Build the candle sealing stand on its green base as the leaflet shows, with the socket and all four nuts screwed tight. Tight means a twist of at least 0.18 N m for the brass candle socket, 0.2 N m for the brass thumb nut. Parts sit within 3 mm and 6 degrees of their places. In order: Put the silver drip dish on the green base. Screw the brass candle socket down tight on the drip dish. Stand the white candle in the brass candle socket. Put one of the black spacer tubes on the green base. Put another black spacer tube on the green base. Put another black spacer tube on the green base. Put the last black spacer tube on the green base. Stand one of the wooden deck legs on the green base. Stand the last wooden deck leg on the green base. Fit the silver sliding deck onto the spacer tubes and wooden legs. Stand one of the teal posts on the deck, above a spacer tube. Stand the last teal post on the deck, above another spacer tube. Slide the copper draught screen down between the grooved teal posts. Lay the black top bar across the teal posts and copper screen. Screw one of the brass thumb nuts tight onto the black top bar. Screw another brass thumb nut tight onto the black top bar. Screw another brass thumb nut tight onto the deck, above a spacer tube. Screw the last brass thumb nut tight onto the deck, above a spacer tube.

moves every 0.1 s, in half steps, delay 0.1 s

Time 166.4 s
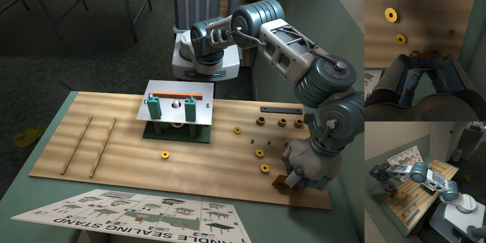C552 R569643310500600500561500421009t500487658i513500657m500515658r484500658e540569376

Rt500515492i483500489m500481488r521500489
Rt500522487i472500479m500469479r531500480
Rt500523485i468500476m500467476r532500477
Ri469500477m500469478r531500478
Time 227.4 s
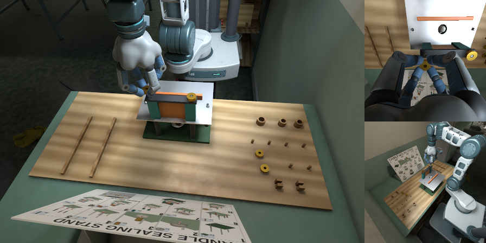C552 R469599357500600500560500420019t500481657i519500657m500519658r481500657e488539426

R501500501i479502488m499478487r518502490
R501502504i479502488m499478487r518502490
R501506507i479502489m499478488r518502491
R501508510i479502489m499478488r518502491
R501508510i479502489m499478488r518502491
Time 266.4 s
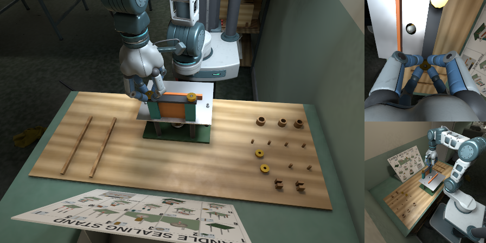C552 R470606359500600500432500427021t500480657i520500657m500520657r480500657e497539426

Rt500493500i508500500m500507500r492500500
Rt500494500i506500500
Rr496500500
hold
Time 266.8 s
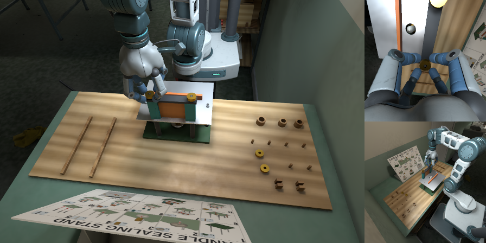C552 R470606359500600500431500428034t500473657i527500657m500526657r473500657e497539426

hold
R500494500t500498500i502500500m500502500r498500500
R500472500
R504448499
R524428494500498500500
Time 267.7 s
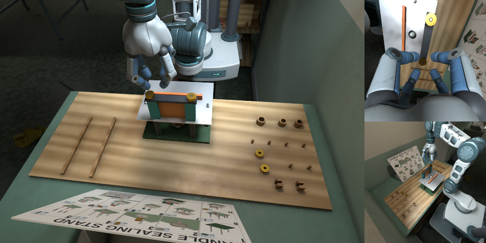C552 R481591356500600500435500424041t500470657i530500657m500530657r470500657e501539425

R610528468500486500500
R607530471500488500500
R607532471500488500500
R610530471500486500500
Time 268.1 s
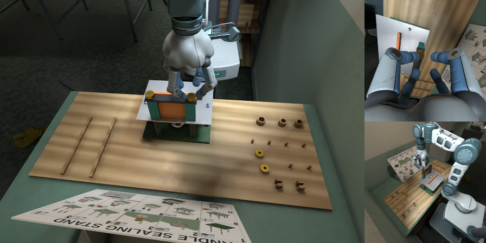C552 R501596351500600500441500419041t500470657i530500657m500530657r470500657e506539422

R610530471499486499500
R606530469499486499500
R604532471499486499500
R606534469499486499500
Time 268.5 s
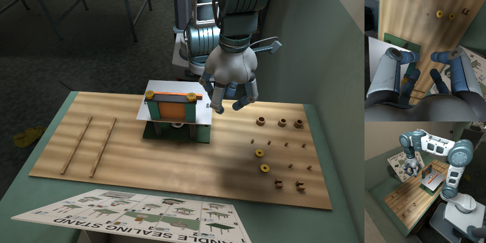C552 R524603344500600500449500414041t500470657i530500657m500530657r470500657e514539416

R604540471499488499500
R594554475499490499500
R580572477499490499500
R554592485
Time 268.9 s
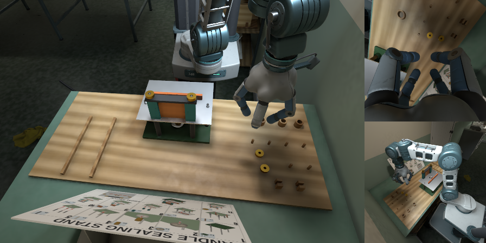C552 R547613338500600500458500409041t500470657i530500657m500530657r470500657e525543405

R531606490499496499500
R511610495
R501606499
R499586501
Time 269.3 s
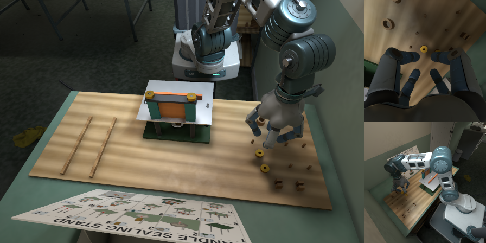C552 R554635336500600501460500408041t500470657i530500657m500530657r470500657e530546398

R496560501
R496530501
hold
hold
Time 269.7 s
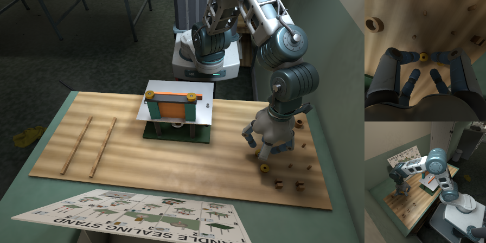C552 R554646336500600500460500408041t500470657i530500657m500530657r470500657e530547396

hold
hold
R498522504501498501500
R500544508501496501500
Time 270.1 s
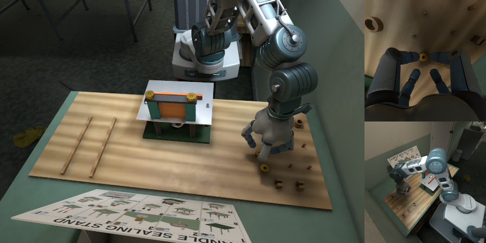C552 R553646336500600500460500408041t500470657i530500657m500530657r470500657e530547396

R500552506
R500542503
R499524501
R499508501
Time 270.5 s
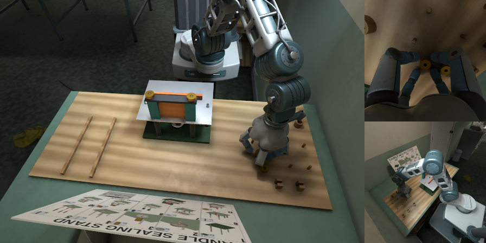C552 R553656337500600501462500408041t500470657i530500657m500530657r470500657e532550393

hold
hold
hold
Rt500504500i497500500m500495500r505500500
hold
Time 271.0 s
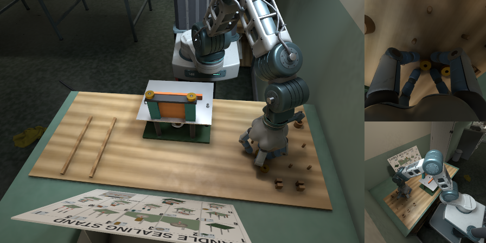C552 R553656338500600500462500408039t500471657i529500657m500529657r471500657e532550393

Rt500504500i497500500m500495500
Rt500504500i497500500m500495500r505500500
Rt500504500i497500500m500495500r505500500
Rt500504500i497500500m500495500r505500500
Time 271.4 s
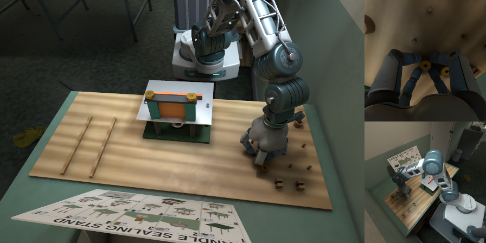C552 R553656338500600500462500408029t500476657i526500657m500523657r476500657e532550393

Rt500504500i497500500m500495500r505500500
Rt500499500i497500501m500500499r505500500
Rt500499500i497500501r499500500
Rt500503499i498500499m500494498r504500498
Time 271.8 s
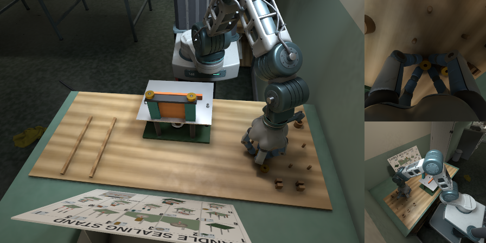C552 R553656338500600500462500408026t500477657i523500657m500522658r480500658e532550393

Rt500509497i490500495m500486495r513500494
Rt500511496i486500493m500482493r517500492
hold
Rt500509496m500484492r514500493
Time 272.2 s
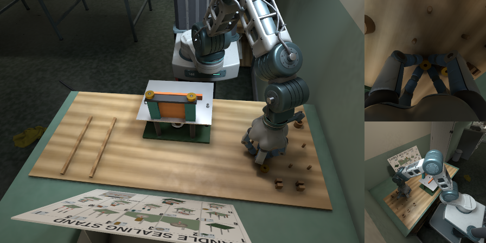C552 R553656338500600500462500408021t500479657i522500657m500519658r481500657e532550393

hold
hold
R499472501
R496444507
R486420526500498500500t500510495i486500493m501483491r515500493
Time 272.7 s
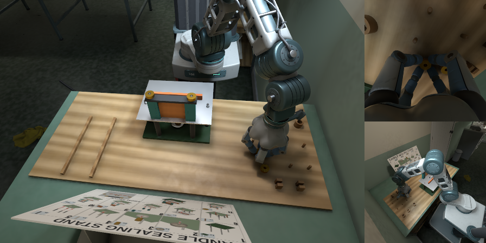C552 R553652338500600500462500408021t500479657i522500657m500519657r481500657e531549394

R474416549500494500500
R461426570500492500500t500511495i484500492m501481490r516500492
R452440586500492500500t500513494i482500491m501479489r518500490
R449448592501492501500i481500490m501478488r519500489
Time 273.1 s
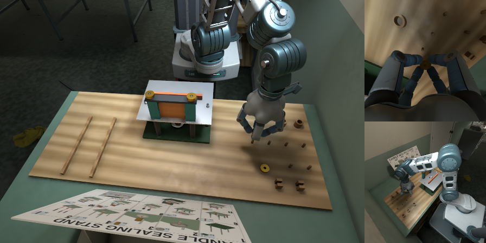C552 R546635351500600499466499406021t500479657i522500657m500519657r482500657e522540413

R449448595501492501500
R445448590503492500500m501478488r519500490
R438448586503492500500
R428448576504492502500
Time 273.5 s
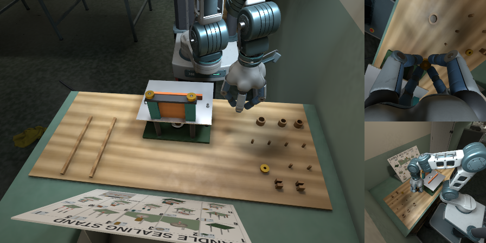C552 R534624370501600499472499404021t500479657i522500657m500519657r482500657e512539436

R419448563503490503500m501478487
R408450545503490503500m501478487
R399450529503490500500m501478487
R394454510503490500500m502478488
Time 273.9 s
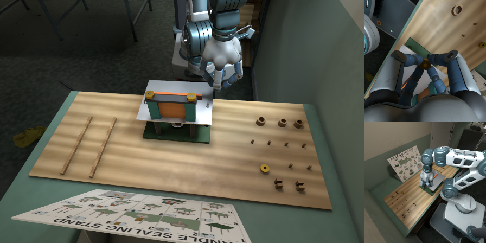C552 R519615379500600499478499403021t500479657i522500657m500519657r482500657e505543449

R390456497501492501500m502478488
R390460488501492501500m502478487
R390460485501492501500m502478487
R390462483501492501500m502478487
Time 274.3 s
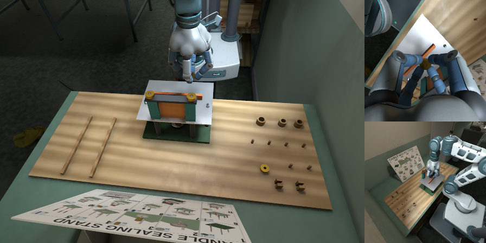C552 R494605378500600499485500401020t500479657i522500657m500519657r482500657e500543450

R392462481501492501500m502478487r518499490
R390466483501490501500m502478487r518499490e457484463
R390476483500490500500m502478487r518499490e453486462
R399508483499492501500m502478487r518499490e461490465
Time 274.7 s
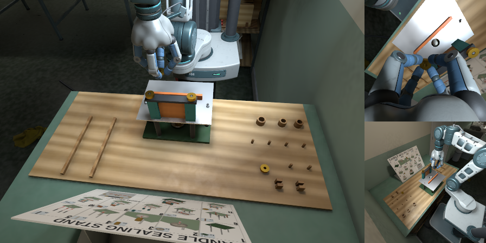C552 R471598375500600500491500400020t500479657i522500657m500519657r482500657e492540443

R414546485499494501500i482499491m502478488
R444582490i482499491m502478488
R472598496m503478487r518499490
R494586500m503478487r518499490
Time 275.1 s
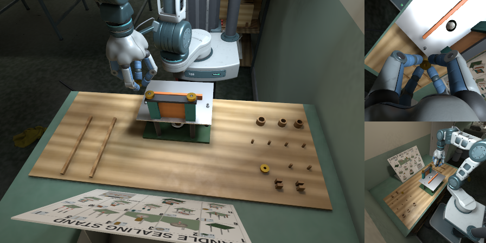C552 R458612373500600500494500400020t500479657i522500657m500519657r482500657e487539438

R503560500t501514493i482499490m503478487r518499490
R503532500i482499491m503478488r518499491
Ri482499491m503478487r518499490
Rt501511495i485499493m503480490r515499493
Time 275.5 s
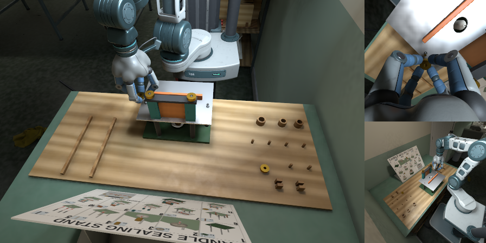C552 R458620373500600500494500400020t500479657i522500657m500519657r482500657e487539437

Rt501509496i488499495m503484492r511499495
Ri488499495m503484492r511499495
R501502501i488499494m503483491r512499494
R503504503i487499494m503483491r512499494
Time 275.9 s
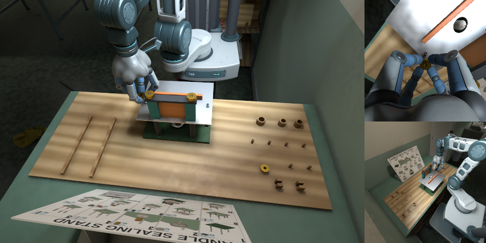C552 R458620373500600500494500400021t500479657i522500657m500519657r482500657e487539437

R504506504i487499494m503483491r512499495
R505506506i487499494m503483491r511499495
R505506506i487499494m503483491r511499495
R505506506i488499494m503483491r512499494
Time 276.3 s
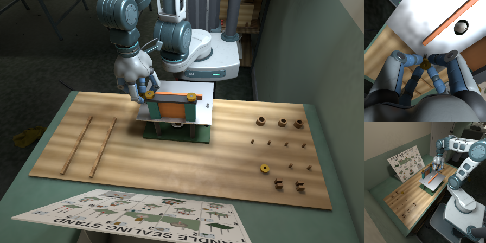C552 R459621374500600500494500400021t500479657i522500657m500519657r481500657e488539438

R504508504i488499494m503483490r512499494
R503508503i488499494m503483490r512499494
R501510501i488499495m503483491r511499495
R500510500i488499494m503483491r511499494
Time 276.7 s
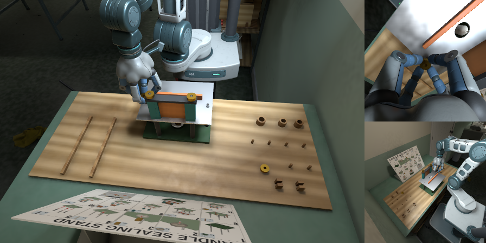C552 R460623375500600500494500400021t500479657i522500657m500519657r482500657e488539439

R500510500i488499494m503483491r511499494
R500510500t501510495i487499494m503483491r511499494
R499510501i488499494m503483491r511499495
R500510500i488499494m503483491r511499495
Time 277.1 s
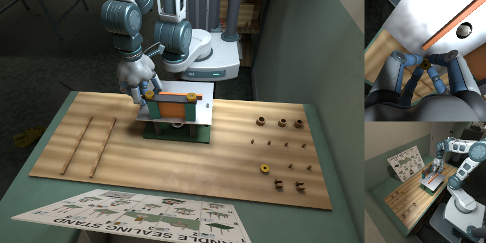C552 R460625375500600500494500400021t500479657i522500657m500519657r481500657e488539438

R500510500i488499494m503483491r511499495
R500510500t501510496i487499495m503483491r511499495
R500500500t501511495i486499494m504481490r513499494
Rt501512494i485499493m504480489r514499493
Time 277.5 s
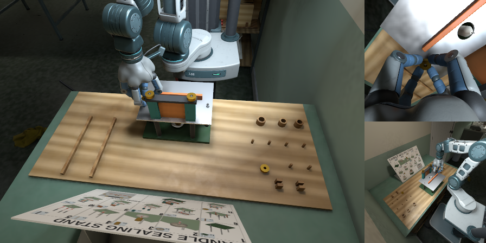C552 R460627375499600500494500400021t500479657i522500657m500519657r481500657e488539438

Rt501512494i485499493m504480489r514499493
Rt501512494i485499493m504480489r514499493
Rt501512495i485499493m504480489r514499493
Rt501512495i485499493m504480489r514499494
Rt501511495i486499493m503482490r512499494
Rt500505498i494499498m502492496r506499498
Rt500499500i501500500m500501500r499500500
Rt500498500i502500500m500502500r498500500
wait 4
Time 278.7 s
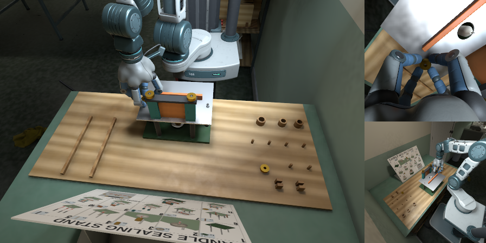C552 R460627375500600500494500400026t500477657i524500657m500521657r479500657e488539438

R501502513
R499502525
R484500524t500501500
R467502509i498500500m500494498
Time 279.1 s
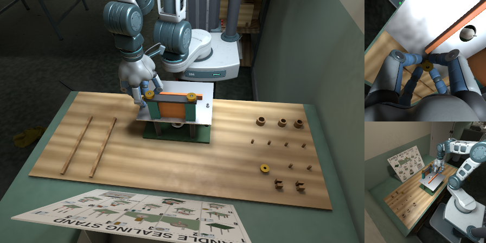C552 R460627377499600499494499400032t500477657i524500657m500528659r479500657e488539440

R469502482m500490497
R484502460i493500498m500491497
R507502452i487500496
R528502463i483500495m500500499
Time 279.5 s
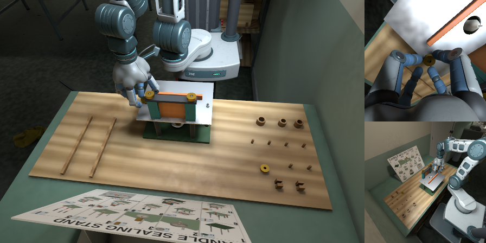C552 R457627373500600500495500400024t500477657i534500660m500520656r479500657e486539436

R544500486i484500495m500502501
R552502503t500509497i487500495m500502501
R540500522t500513495i498500499
R517500542t500512495i504500501
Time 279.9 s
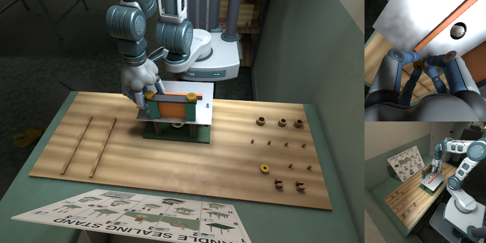C552 R464626373499600499494499400027t500475658i516500654m500521657r469500660e489539438

R494502549t500509496i506500502r512500496
R475502537r516500495
R456502514t500498501r516500494
R446504496t500495502m500489496r512500495
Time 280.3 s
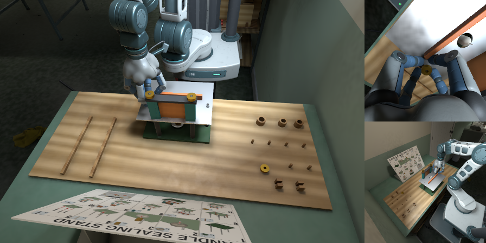C552 R462626378499600499495499400030t500483654i522500656m500533660r478500658e490540443

R461502473t500495502m500484494r502500499
R483500456m500485494r496500501
R506502448i489500497m500490496r495500502
R525502463i484500496m500499500
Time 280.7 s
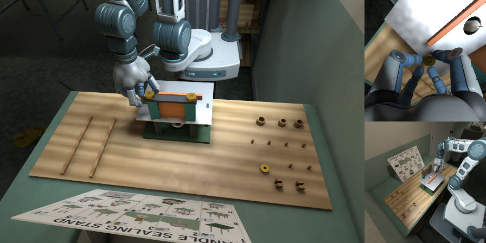C552 R456627373500600500495500400021t500478656i534500660m500518655r482500656e486539436

R544500486499500501500i485500495m500504502r498500501
R555502503t500508498i487500495
R542502521t500512496i496500498
R519502540t500512496i503500501
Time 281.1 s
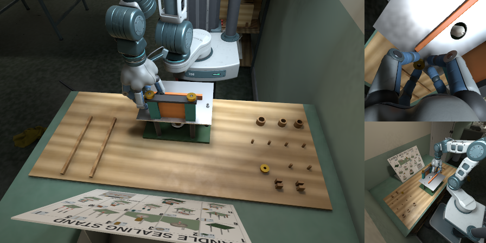C552 R463627372499600500494500400029t500472658i518500655m500520656r472500659e488539435

R494502549t500509497i505500502r512500497
R475500537t500504499r516500495
R457502516t500498501r516500495
R446504496t500495502m500489497r512500495
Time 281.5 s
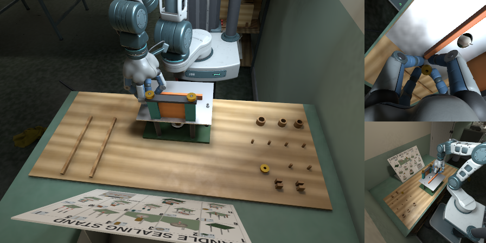C552 R461627378499600499495499400031t500483655i522500656m500533660r480500657e489540442

R460502475m500484495r502500499
R483500456m500485495r496500501
R506502448t500499500i489500497m500489496
R525502460i484500495m500499499
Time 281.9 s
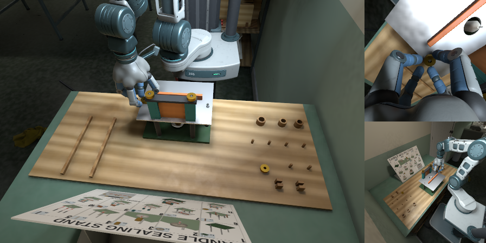C552 R457627373500600501495501400021t500478657i534500660m500518656r482500656e485539436

R544500486i485500495m500504501r498500501
R554502504t500508497i488500495
R543500523t500512496i496500498
R519500540t500512496i503500501m500502501
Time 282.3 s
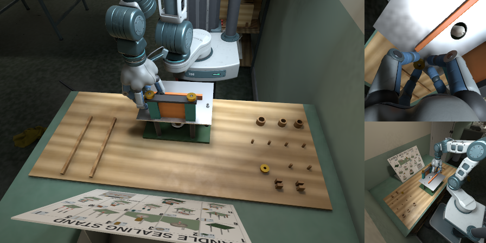C552 R463627372499600500494500400029t500472658i518500655m500520656r472500659e488539435

R494504549t500508497r512500496
R475502537i504500502r516500495
R456502514t500499500r516500494
R446504496t500496502m500488497r512500495
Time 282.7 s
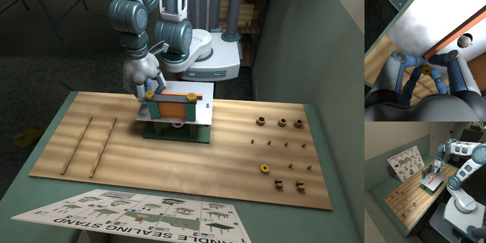C552 R462626378499600499496499400031t500483654i522500656m500533660r478500658e490540442

R460502475m500484495r502500499
R483500456m500485495r496500502
R506502448t500499500i489500496m500490495
R525504460t500499500i484500495m500499499
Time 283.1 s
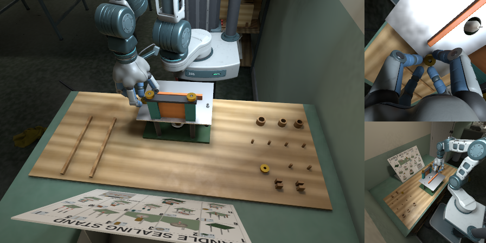C552 R457627372500600501494501400023t500475657i532500660m500517655r481500656e485539434

R540500490i484500494m500503501
R542502507t500508497i487500495m500505502r499500500
R519500515t500511496i496500498
R492500518t500511496i503500501
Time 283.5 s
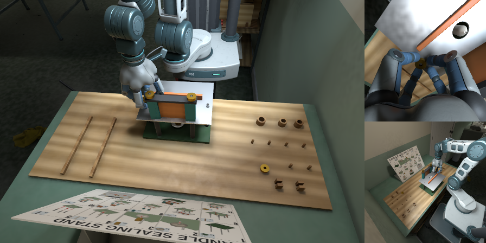C552 R462627373499600500494500400027t500474657i517500654m500520656r475500658e488539437

R487500512t500509497i505500502r505500498
R491500505r506500498
R496500501i503500501
Ri501500501r505500499
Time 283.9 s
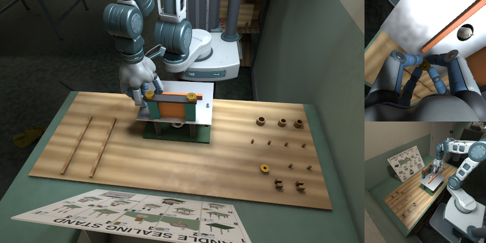C552 R461627375500600500494500400023t500480656i522500656m500522657r478500657e488539438

Rt500503499r504500499
hold
R500500508t500502499r503500498
R501502521m500499500
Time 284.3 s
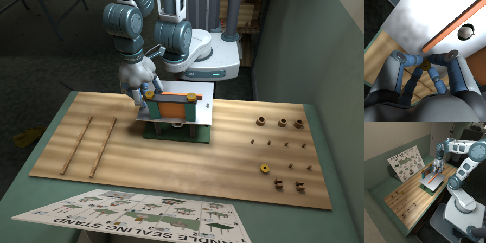C552 R460627375500600500494500400023t500480656i523500657m500522657r479500657e488539438

R488502522t500501500
R468502513t500498501m500495499
R466502490t500497501m500490497r499500500
R478502465t500497501m500489496r498500501
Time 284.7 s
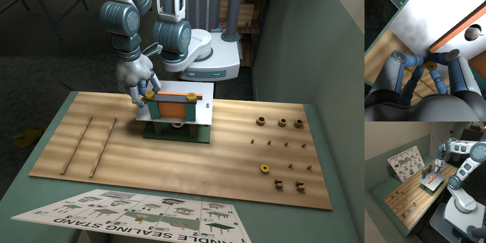C552 R457627377500600500495500400028t500480656i529500659m500527659r482500656e487539440

R500502453i489500496m500491496
R521504455i484500495m500498499
R540502481i484500495m500502501
R554502499t500507498i486500495
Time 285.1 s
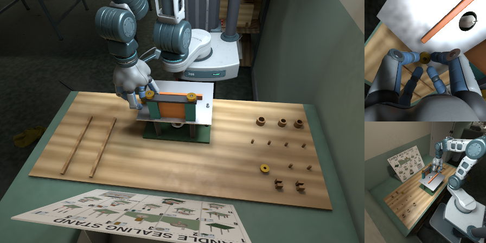C552 R458627371500600501494501400030t500469659i526500658m500518655r480500656e486539433

R546500517t500512496i494500497m500503501
R524500538t500512496i502500501
R501504548t500510496i505500502r510500497
R480502543i505500502r516500495
